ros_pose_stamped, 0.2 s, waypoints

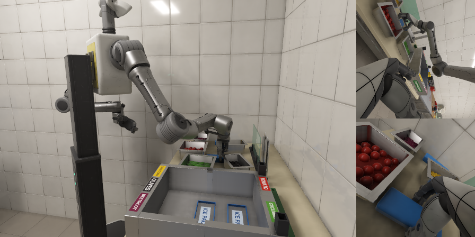R 538 -318 19, -6 -6 -100, 70 71 -9, 55, tips 12 12 134, 26 81 136, 7 84 135, -11 44 71. L 100 -16 214, -55 -80 24, -68 59 43, 104, tips 9 10 133, 25 -112 135, 6 -113 135, -11 -113 131. Base. Camera -256 -1215 490, 49 84 -21, 86 -51 -1
right_pose: {position: {x: 0.5380, y: -0.3182, z: 0.0192}, orientation: {x: -0.379, y: -0.924, z: 0.040, w: 0.017}}
right_gripper: {position: 0.0546}
right_thumb: {thumb_x: 0.0122, thumb_y: 0.0117, thumb_z: 0.1340}
right_index: {index_x: 0.0258, index_y: 0.0807, index_z: 0.1359}
right_middle: {middle_x: 0.0066, middle_y: 0.0844, middle_z: 0.1355}
right_ring: {ring_x: -0.0110, ring_y: 0.0435, ring_z: 0.0714}
left_pose: {position: {x: 0.1000, y: -0.0161, z: 0.2143}, orientation: {x: 0.406, y: -0.465, z: 0.199, w: 0.761}}
left_gripper: {position: 0.1037}
left_thumb: {thumb_x: 0.0088, thumb_y: 0.0099, thumb_z: 0.1331}
left_index: {index_x: 0.0249, index_y: -0.1124, index_z: 0.1349}
left_middle: {middle_x: 0.0065, middle_y: -0.1126, middle_z: 0.1353}
left_ring: {ring_x: -0.0114, ring_y: -0.1133, ring_z: 0.1313}
base: {forward: 0.0000, left: 0.0000, turn_left: 0.000}

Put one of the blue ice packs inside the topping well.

right_pose: {position: {x: 0.5386, y: -0.3191, z: 0.0208}, orientation: {x: -0.375, y: -0.926, z: 0.046, w: 0.018}}
right_gripper: {position: 0.0363}
right_thumb: {thumb_x: 0.0136, thumb_y: 0.0361, thumb_z: 0.1307}
right_index: {index_x: 0.0249, index_y: 0.0702, index_z: 0.1333}
right_middle: {middle_x: 0.0066, middle_y: 0.0715, middle_z: 0.1323}
right_ring: {ring_x: -0.0110, ring_y: 0.0436, ring_z: 0.0672}
left_pose: {position: {x: 0.0998, y: -0.0156, z: 0.2143}, orientation: {x: 0.406, y: -0.465, z: 0.199, w: 0.761}}
left_index: {index_x: 0.0249, index_y: -0.1125, index_z: 0.1348}
left_middle: {middle_x: 0.0065, middle_y: -0.1125, middle_z: 0.1353}
base: {forward: 0.0000, left: 0.0002, turn_left: 0.001}
